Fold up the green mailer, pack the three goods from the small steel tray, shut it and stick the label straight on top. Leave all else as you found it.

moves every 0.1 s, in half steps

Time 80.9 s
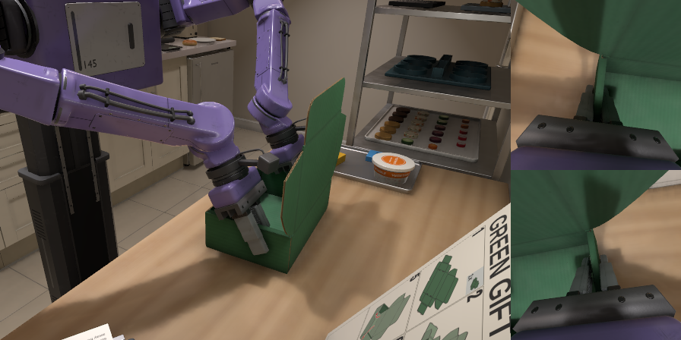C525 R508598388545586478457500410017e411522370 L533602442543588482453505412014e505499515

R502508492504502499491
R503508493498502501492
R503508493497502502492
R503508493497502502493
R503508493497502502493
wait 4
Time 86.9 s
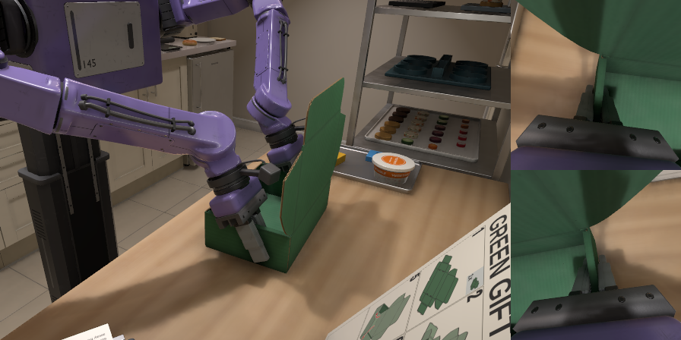C525 R508602388544587479457500410015e411525370 L533602442543588481453505412014e505499515

R502538499
R503524498
R503510498
R503506498
hold
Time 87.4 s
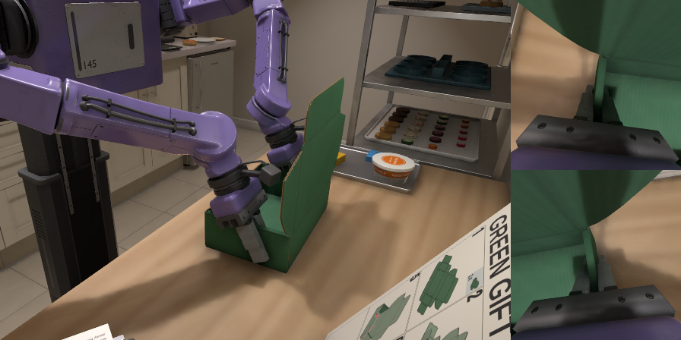C525 R508602388543588479457500410014e411525370 L533602442544588481453505412014e505498515

hold
hold
L506508498503502491500
hold
hold
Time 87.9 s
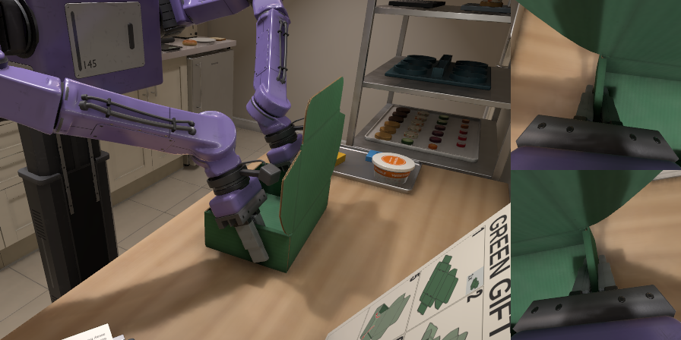C525 R508602388543588479457500410014e411525370 L533602442544588481453505412014e504498515

hold
R504508499499500496510 L506510498503502491510
hold
hold
hold
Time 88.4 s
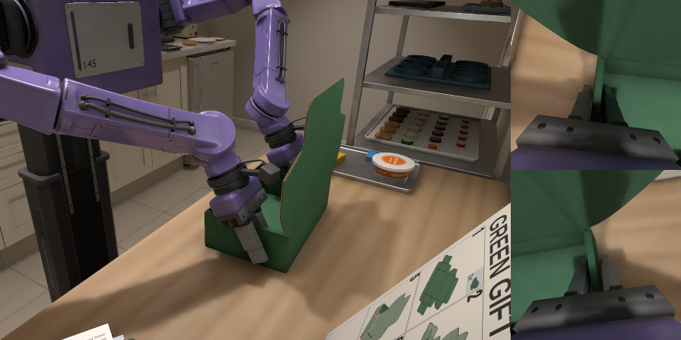C525 R508602388544587479457500410024e411525370 L533602442545587482452506413024e504498514

R497496499 L499498503
R488472503 L492472505498496497500
R472434509498498497500 L477436513493494497500
R458394513498496497500 L465394520487492499500
R447374506499478498500 L475382545485496495503
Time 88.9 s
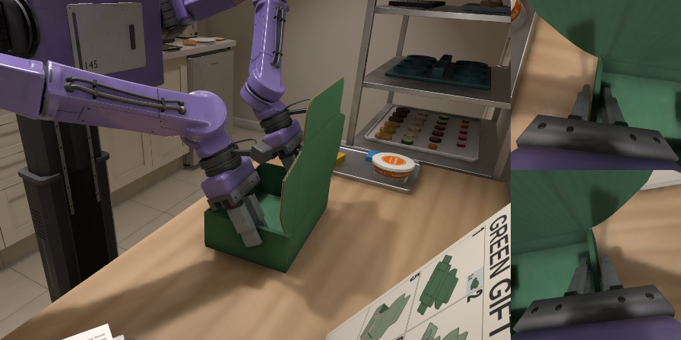C525 R504591389545587480459500409024e407520368 L530591444546586480455503411025e503492518

R442374488500452500500 L503396577481500486500
R445392467500428500507 L538428605480506477524
R454412451502412499500 L565458620480510470500
R467424443502406496505 L584482620481512467527e499508644
R478426438504402492500 L599498614482512469500
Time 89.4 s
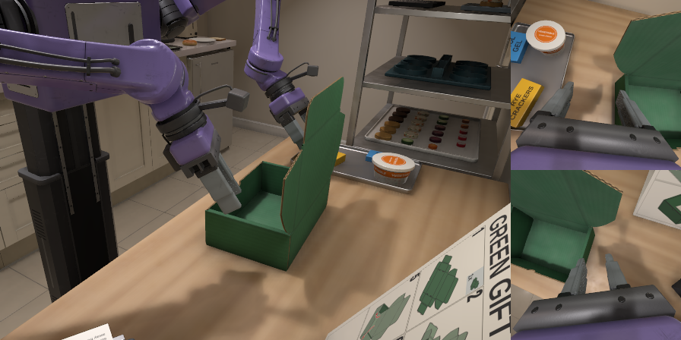C525 R494571382550587505510500400036e386512362 L540579465559573466450500413078e502483545

R496424436507402486504 L614512600484512472515
R512420435511402481500 L629526583487510477500
R532426436513404480500 L633534568491508482500
R550440445514408481500 L635538560492506484500
R562458457512416482500 L624536555491506487500
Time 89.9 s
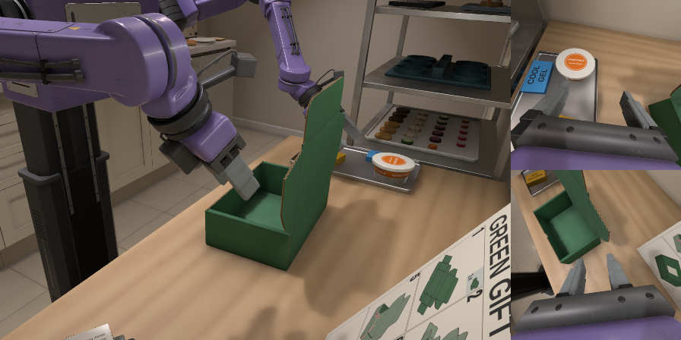C525 R498557369542580543570502428040e390512362 L565584480566561456444500417094e504496564

R568478472508430487500 L606530548492506488500
R567492485504444492500 L586522539495504492500
R547500495502464496500 L555512526
L528506513498500497500
R508500497
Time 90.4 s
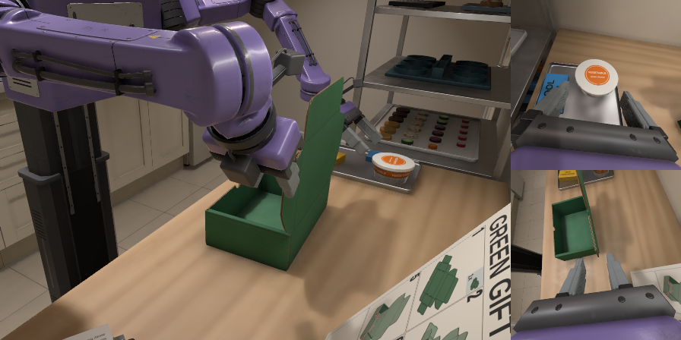C525 R508555367529576558589501454040e417513374 L579588487568556452442500418094e504505568

hold
hold
hold
R503502501 L511516498500510500500
L519532492500518500500
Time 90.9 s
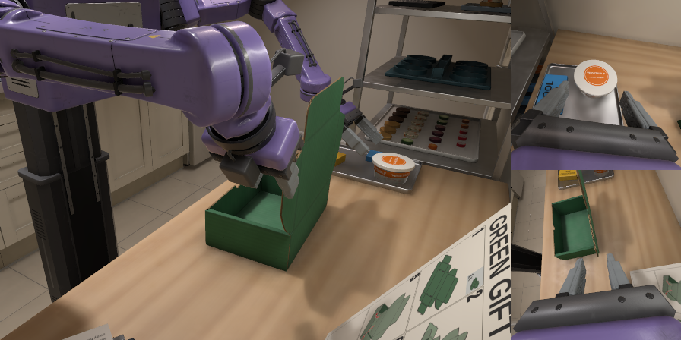C525 R508555366530576557589501454040e418513374 L580589486567556451440500420094e505506568

L531552485500526500500
L538564478500528500500
L541562475500522500500
L539552472
L530536473
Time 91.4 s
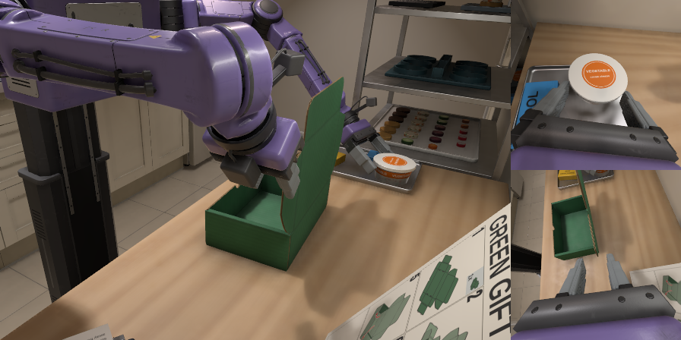C525 R508556367530576557589501453040e418513374 L587600482559556441429500429094e507519564

L522524476
L513512484
hold
hold
L500500500500500500460
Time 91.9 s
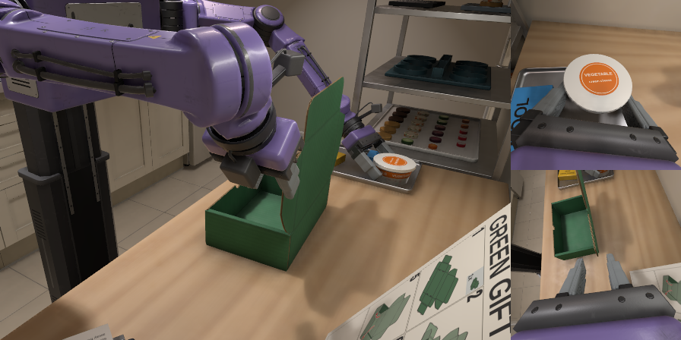C525 R508556366530576557589501453040e418513374 L590602479559556441429500430093e509524560

L500500500500500500460
L500500500500500500490
L500500500500500500490
L500500500500500500490
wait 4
L499472498
L490444499500504500500
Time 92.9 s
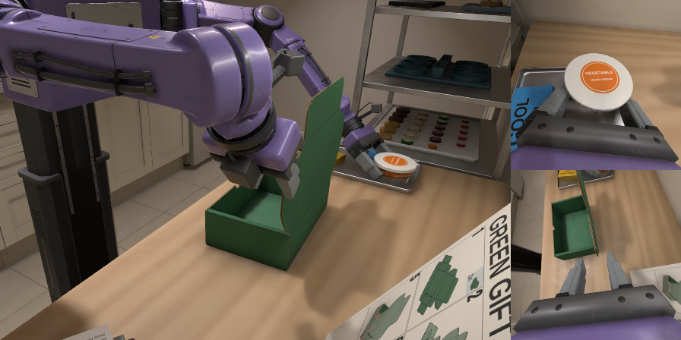C525 R508556366530576557589501453040e418513374 L590602479558556441429500430086e509523560

L456418498500516500500
L412414498500532500500
L372424498500546500500
L349438496500556500500
L337450497500560500500
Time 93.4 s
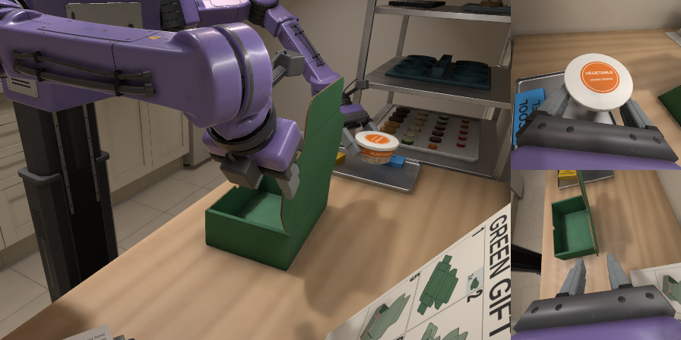C525 R508556366529576557589501454040e418513375 L576588479547556432418501443086e504510572

L333456493498562501500
L331458484498564501500e455492566
R499500498 L335460467498564501500e470496541
L353468436500564500500e500500500
L377478404500562500500
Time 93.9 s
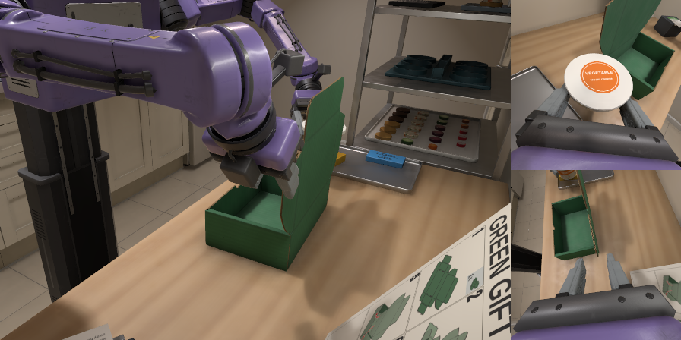C525 R508555367530576557589501454040e418513375 L540579474511556418401501487086e496507582

L400488374500558500500
L418494357498554501500
L427496349498552501500
L429498348498550501500
L432500349498542501500
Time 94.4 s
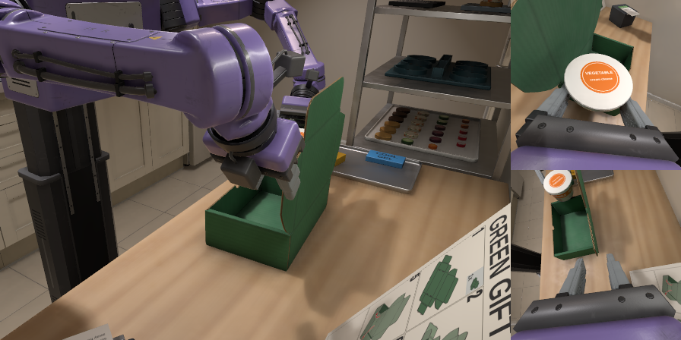C525 R509556366530576557589501453040e418513374 L523578447479557420403500526086e508507560

L433506350498534501500e529528354
L436512348498522501500
L439524353497514499500
L448552374497508499500
L460582402
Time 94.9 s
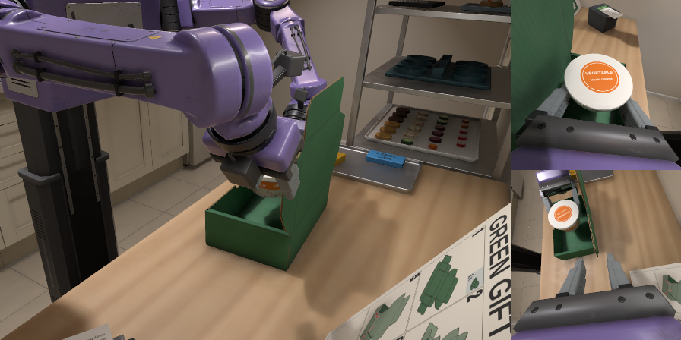C525 R508556366530576557588501453040e418513374 L512581420466557425409500542086e511512531

L476600442
L489598472
L497584492
L499564498
L498538501
